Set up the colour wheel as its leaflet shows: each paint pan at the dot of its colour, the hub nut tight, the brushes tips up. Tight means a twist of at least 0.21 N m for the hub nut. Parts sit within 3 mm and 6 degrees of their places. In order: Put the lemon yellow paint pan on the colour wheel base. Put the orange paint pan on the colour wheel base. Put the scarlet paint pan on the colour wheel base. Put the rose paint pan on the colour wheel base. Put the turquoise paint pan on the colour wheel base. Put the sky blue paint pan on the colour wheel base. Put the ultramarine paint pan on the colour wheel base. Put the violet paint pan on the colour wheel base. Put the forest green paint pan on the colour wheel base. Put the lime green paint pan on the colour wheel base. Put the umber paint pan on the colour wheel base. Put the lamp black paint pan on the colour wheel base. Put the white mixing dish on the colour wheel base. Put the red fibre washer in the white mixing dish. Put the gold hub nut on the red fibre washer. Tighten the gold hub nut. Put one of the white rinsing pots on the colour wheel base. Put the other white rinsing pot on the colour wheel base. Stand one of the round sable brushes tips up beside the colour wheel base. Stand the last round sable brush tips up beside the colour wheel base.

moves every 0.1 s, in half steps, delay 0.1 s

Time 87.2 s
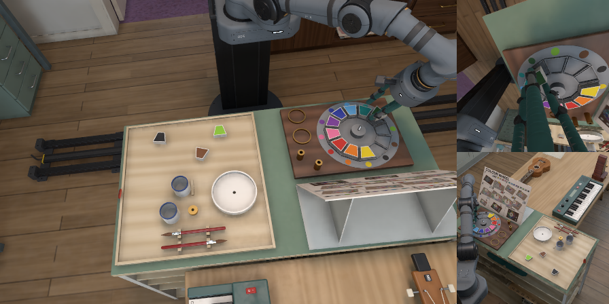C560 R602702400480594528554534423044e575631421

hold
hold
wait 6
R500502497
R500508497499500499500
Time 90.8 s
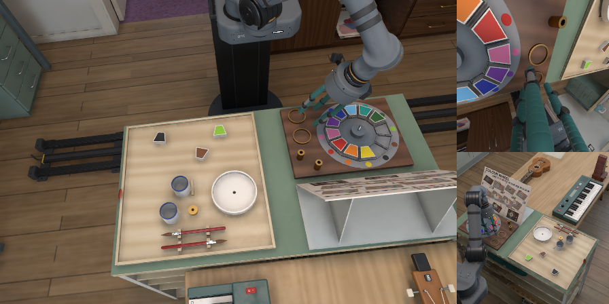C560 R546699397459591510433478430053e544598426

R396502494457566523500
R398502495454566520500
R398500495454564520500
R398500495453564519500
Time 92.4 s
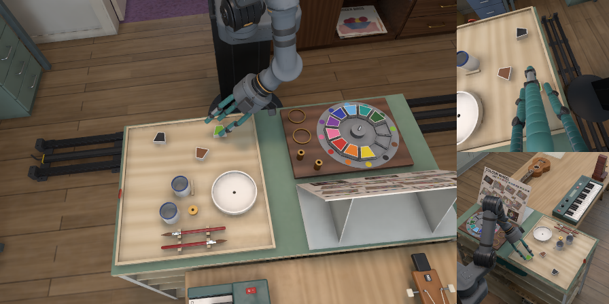C560 R477703395433574493455467583053e517595421

R499506499
R497514497501498499500
R499522499
R500524500
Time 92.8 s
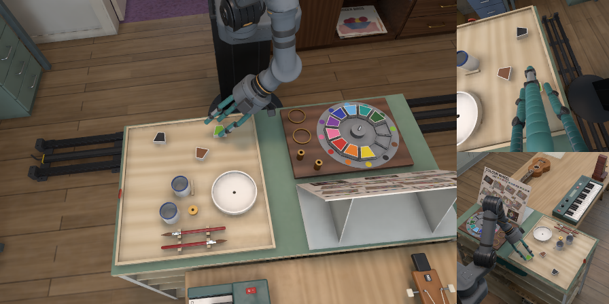C560 R477705394433574493455467583053e517597420

R501518499
R500510497500500500460
R500504500500500500460
R500500500500500500460
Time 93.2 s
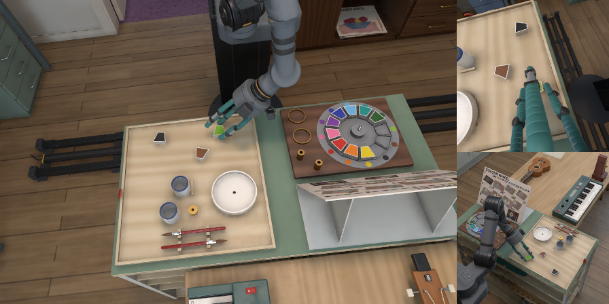C560 R477709394433574493455467583052e518599417

R500498500500500500460
R500498500500500500490
R500500500500500500490
R500500500500500500490
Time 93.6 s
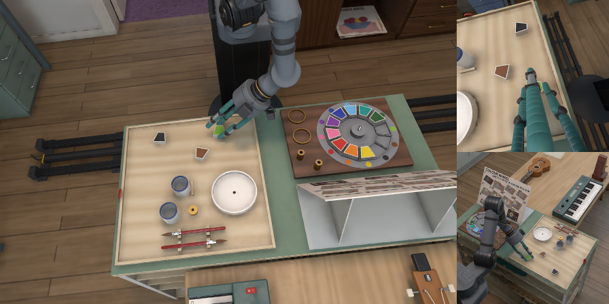C560 R477708394433574493455467583044e518599418

hold
hold
hold
R503492500
R506482500501498499500
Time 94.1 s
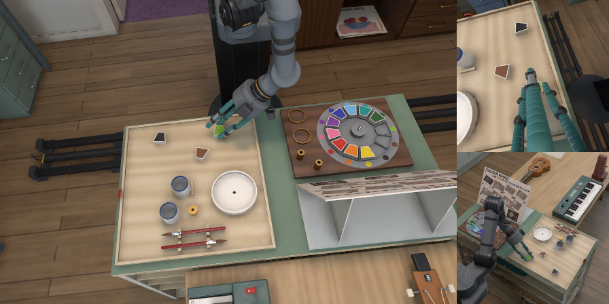C560 R477708394433574493455467583044e518598418

R518466501503494497500
R537450499503488494500
R564440496505480491500
R586440495508474488500
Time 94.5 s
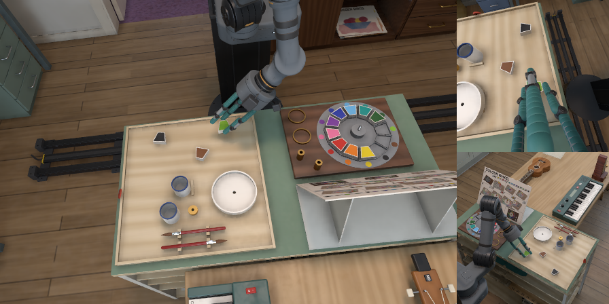C560 R485698394438577488445468577044e518590429

R604452493508466488500
R619468493508460488500
R630482492508456488500
R634490491507454487500
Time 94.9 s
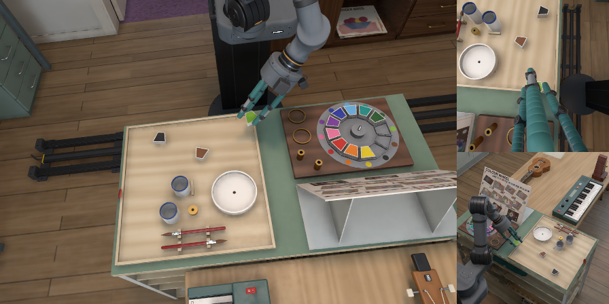C560 R509690392449583477424469557044e523585441

R636494492502454489500
R636494492501452490500
R637496490500450492500
R636496492497450494500
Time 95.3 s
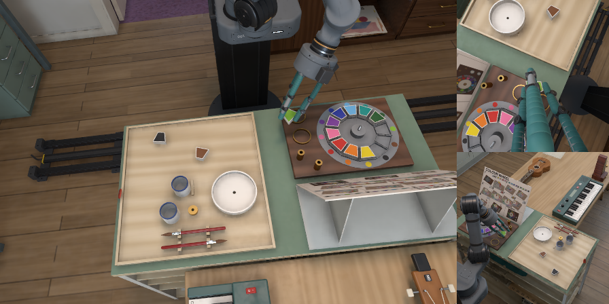C560 R538689391466586463407474526044e532585446

R636498492493450496500
R636500492491450498500
R634500491490450499500
R634502491489450500500
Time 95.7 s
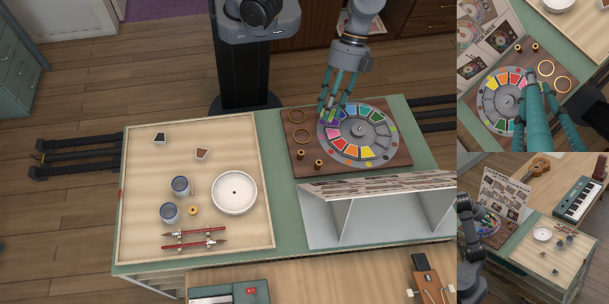C560 R567688389483584449403475492044e543587449

R628508491486454501500
R619514493485458502500
R604526493486464503500
R592534495486470503500
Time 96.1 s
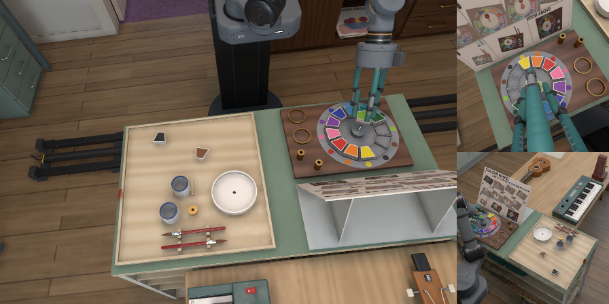C560 R595693387500578437412470463044e556592450

R573540494489478503500
R556538495492484500500
R537530496494490500500
R521520498497492500500
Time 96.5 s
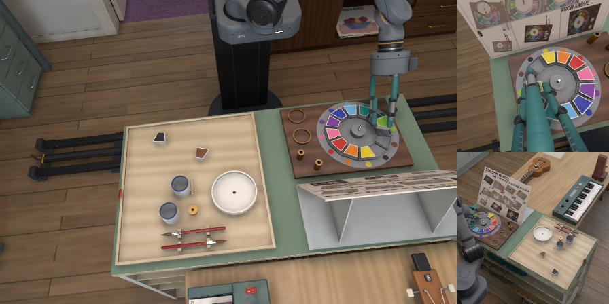C560 R607700387505574433417466456044e567600449

R510508498
R501502499
hold
hold
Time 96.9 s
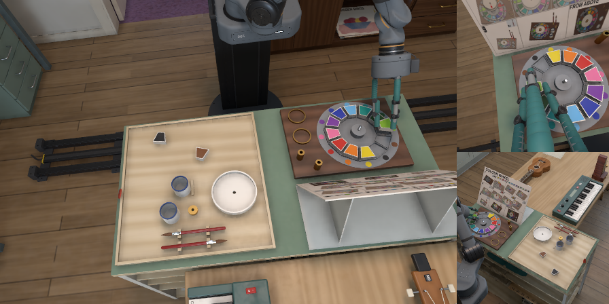C560 R607701387507574433418466455044e567601449

R500506500499500499500
R501512501
R501518501500500497500
R501520499
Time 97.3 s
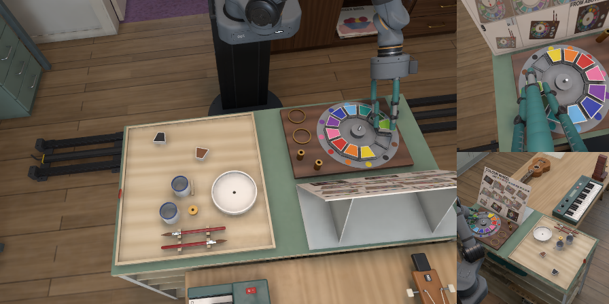C560 R608703387507574433417467455044e568602448

R501516499
R500510500500500500510
R500504500500500500509
R500498500
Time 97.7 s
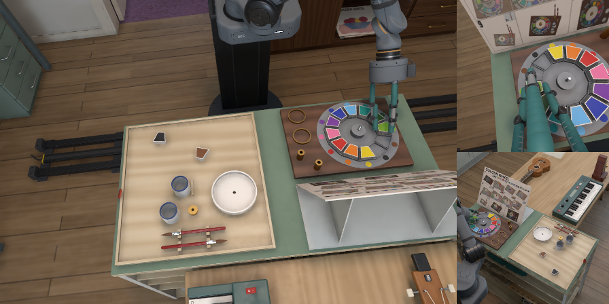C560 R608705387507574433417467455049e569604448

hold
hold
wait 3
R497494500
R494484500503502500500
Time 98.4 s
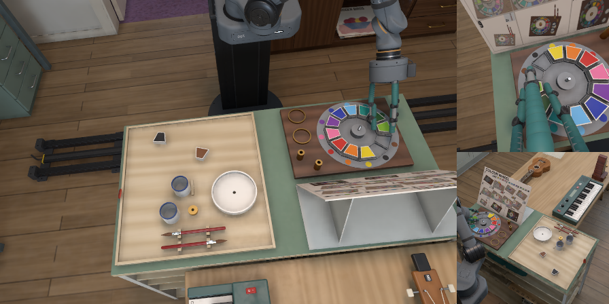C560 R608705387508574433417467455053e569603448

R483470498511504502500
R469460498521506506500
R448452498533512509500
R429448497540516510500
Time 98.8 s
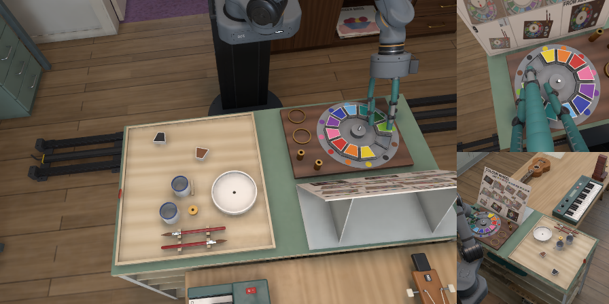C560 R600696386501583444416470455053e561595447

R412456495543516504500
R399468494540516498500
R386482490531518490500
R382492489525520485500
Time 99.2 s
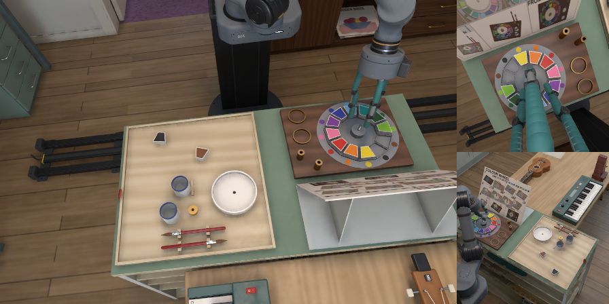C560 R580689385496595468410483459053e545589442

R378498488522520482500
R376498486520520481500
R376498486520520481500
R376500486521520484500
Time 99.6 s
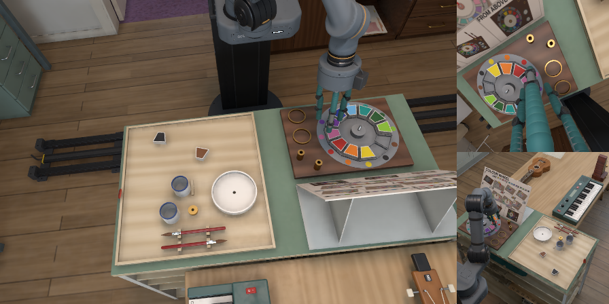C560 R553689382506598483404501472053e523586438

R376502486516520485500
R378502485512520484500
R378504485508520486500
R378506485504520487500
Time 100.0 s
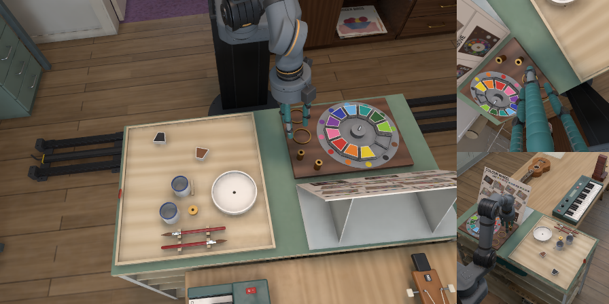C560 R527689379516598490402514487053e504586435

R379508486501522487500
R378508485499522486500
R378506485499522486500
R379508483499522486500
